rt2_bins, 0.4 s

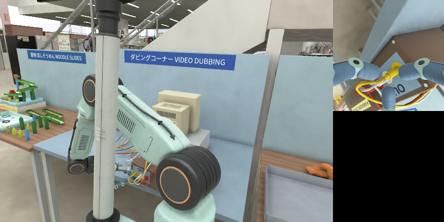R 251 378 48, 71 -46 -53, 60 -2 80, 27, tips 0 -21 133, 18 11 133, -18 11 132. Base. Camera -411 -118 622, 87 40 -29, 43 -90 4

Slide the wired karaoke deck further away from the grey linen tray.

0 123 137 154 137 153 123 209 128 128 128 128 128 128 128 128 128 128 128 128
